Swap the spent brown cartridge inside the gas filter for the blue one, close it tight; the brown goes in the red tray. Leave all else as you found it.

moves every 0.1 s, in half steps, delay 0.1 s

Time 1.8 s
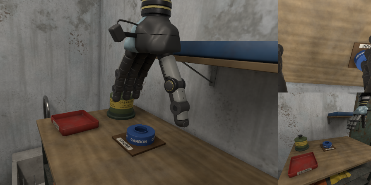C514 R507531341501600500439501580152t500408676i530590678m500590678r470590678e416391329

hold
R490500525500520500500t500503500i500497500m500497500r500497500
R474502560500550500500t500507500i500493500m500493500r500493500
R464504592500572500500t500510500i500490500m500490500r500490500
R460504601500578500500t500511499i500490499m500490499r500489499
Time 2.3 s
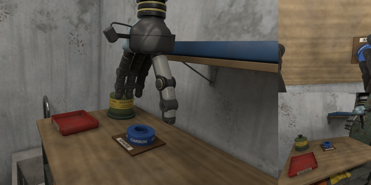C514 R503531351501600500464500593146t500414677i530583679m500583679r470583679e413390336

R462506598500576500500t500509499i500490499m500490499r500490499
R466504596499576502500t500508500i500489500m500489500r500490500
R469504598499576502500t500507500i500489500m500489500r500490500
R471504600500578500500t500506500i500489500m500489500r500489500
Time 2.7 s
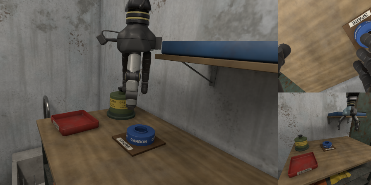C514 R497532368501600500510500599125t500423676i530572678m500572678r470572678e410390346

R472506598500578500500t500507500i500489500m500489500r500488500
R474504599500578500500t500507499i500489500m500489500r500488500
R474504602500578500500t500508499i500488500m500488500r500488500
R476504606500578500500t500509500i500488500m500488500r500488500
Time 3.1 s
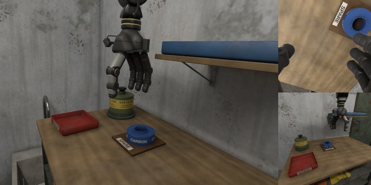C514 R491533391500600500566500575102t500432676i530557678m500557678r470556678e406391362

R476504606500580500500t500510500i500488500m500488500r500488500
R481506607500580500500t500510500i500489500m500489500r500489500e476522579
R482504605500580500500t500511500i500495500m500495500r500495500
R484504606500580500500t500510500i500495500m500495500r500496500
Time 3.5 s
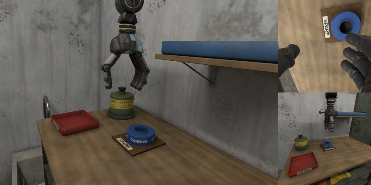C514 R487534412500600500596500529079t500442676i530544678m500544678r470544678e402396378

R484504609500582500500t500510500
R486506610500584497500t500511500
R485506612500584497500t500503500i500498500m500498500r500497500
R485504612501584498500i500499500m500499500r500499500
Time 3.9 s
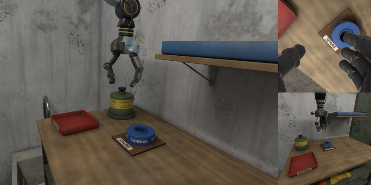C514 R485535431500600499598500479067t500452676i530542678m500542678r470543678e398401390

R486504610500582500500t500502500
R487504608500582500500t500504500i500498500m500498500r500498500
R485506607501580498500t500501500i500501500m500501500r500501500
R486506606501580498500t500503500i500501500m500501500r500501500
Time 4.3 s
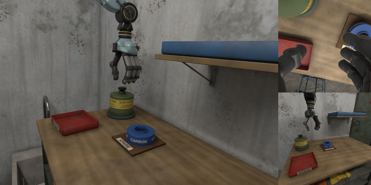C514 R482536453499600499571500430064t500454676i530541678m500541678r470541678e393411405

R488504604501580498500i500501500m500501500r500501500e473562569
R487506604500578500500
R484506602500576500500
R487504598501576498500
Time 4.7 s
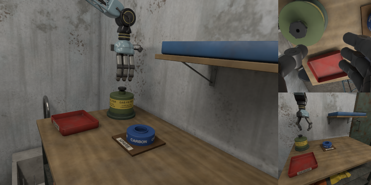C514 R479537477499600499518500402063t500456676i530542678m500542678r470542678e387426421

R489504585501566498500
R492502553501540498500
hold
hold
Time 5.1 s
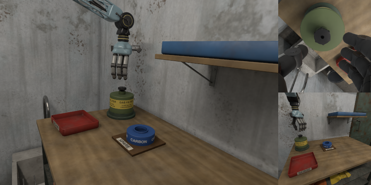C514 R478537489500600499486499401063t500456676i530542678m500542678r470542678e386434427

hold
R504532505500490500500
R509562509500482500500
R510578507499480502500
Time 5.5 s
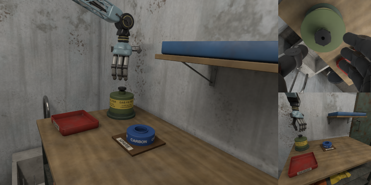C514 R478541489500600500490500400063t500456676i530542678m500542678r470542678e387435427

R506570502500482500500
R500556500500488500500
R498542499
R500524500502498501500
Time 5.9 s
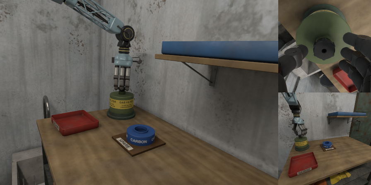C514 R479555490500600499501499400063t500456676i530542678m500542678r470542678e391443430

hold
hold
hold
hold
Rt500504500i500497500m500497500r500497500
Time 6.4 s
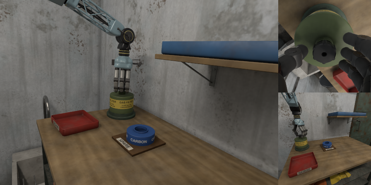C514 R479556490499600500502500400063t500456676i530542678m500542678r470542678e391443430

Rt500505500i500495500m500495500r500495500
Rt500505500
Rt500505500i500495500m500495500r500495500
Rt500506500i500495500m500495500r500495500
Ri500495500m500495500r500495500
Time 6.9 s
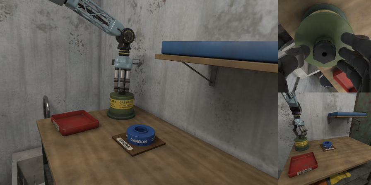C514 R479556490499600500502500400052t500461676i530536678m500536678r470537678e391443430

Rt500506500i500495500m500495500r500495500
Rt500506500i500495500m500495500r500495500
Rt500506500i500495500m500495500r500495500
Rt500500499i500495500m500499500r500495500
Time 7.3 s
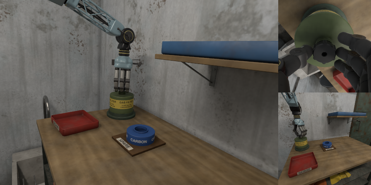C514 R479556490499600500502500400042t500466676i530531678m500532678r470531678e391443430

Ri500495500r500495500
Rt500500499i500495500r500495500
Ri500495500r500495500
Rt500501500i500495500r500495500
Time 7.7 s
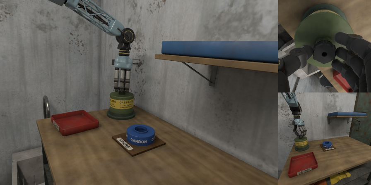C514 R479556490499600500502500400042t500466676i530525678m500531678r470525678e391443430

Ri500495500r500495500
Ri500495500r500495500
Ri500495500r500495500
Ri500495500r500495500
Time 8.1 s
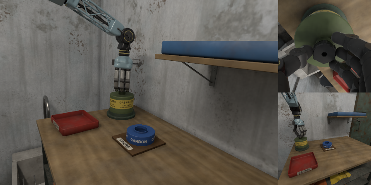C514 R479556490499600500502500400042t500466676i530520678m500531678r470520678e391443430

Ri500495500r500495500
Ri500495500r500495500
Ri500495500r500495500
Ri500495500r500495500
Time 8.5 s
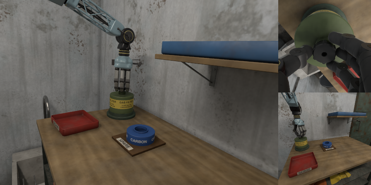C514 R479556490499600500502500400042t500466676i530514678m500531678r470514678e391443430

Ri500495500r500495500
Ri500499500r500499500
Rt500511498i500496498m500494499r500496498
Rt500522493i500491495m500488497r500491495
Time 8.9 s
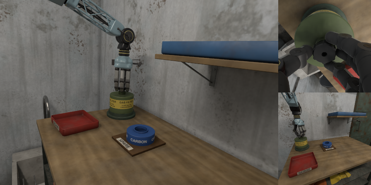C514 R479556490499600500502500400042t500466676i530509678m500531678r470510678e391443430

Rt500529489i500487493m500484495r500487493
Ri500489495m500483495
R498498499501480498500t500527490i500489496m500482495r500487495
R497498500501444498500r500488495e503492495
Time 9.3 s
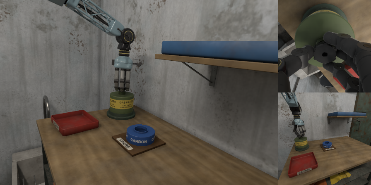C514 R479556490500600500502500400038t500469675i530506676m500530678r470507676e391443430

R497498500500416500500t500527490
R497498500500404500500
R496498499502402501500
R496498499502402501500
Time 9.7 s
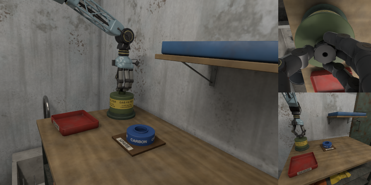C514 R479556490501600500555499417038t500469675i530506677m500530678r470507677e393441428

R497498498500404503500
R495498497500402503500
R495498497502402501500
R496498495502400501500
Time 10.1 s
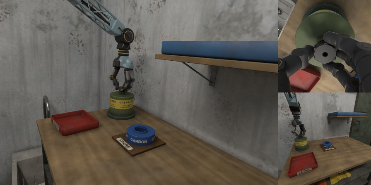C514 R479556490501600500598499478038t500470675i530507677m500531678r470507677e399436422

R496498495500400503500
R496500495499398502500i500488494m500480494
R497500493499398502500e527492480
R497498493500400503500
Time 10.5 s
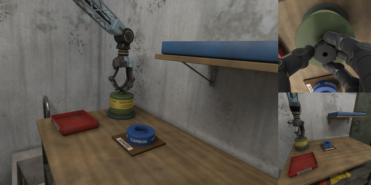C514 R479556490501600500592499538038t500470675i530507677m500531678r470507677e403434419

R497500493499400504500
R499500494499400502500
R500500493499400502500
R500500493499400502500
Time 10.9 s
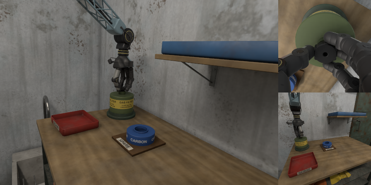C514 R479556490501600501547499588038t500470675i530507677m500531678r470508677e409433414

R500500493498398503500
R502500494499398502500
R502500494499400502500e528504481
R502500494499400502500
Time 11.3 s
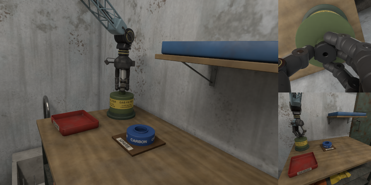C514 R479556490501600501479499598038t500470675i530507677m500531678r470508677e415432409

R502500497497400500500
R502500497497400500500
R502500497499400502500
R502500497499398502500
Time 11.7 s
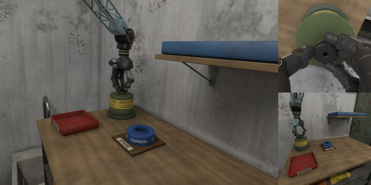C514 R480556490500600500421500561038t500470675i530507677m500531678r470508677e420434405

R502500497500398500500
R501500498500400500500
R501500498500400500500
R501500498500400500500
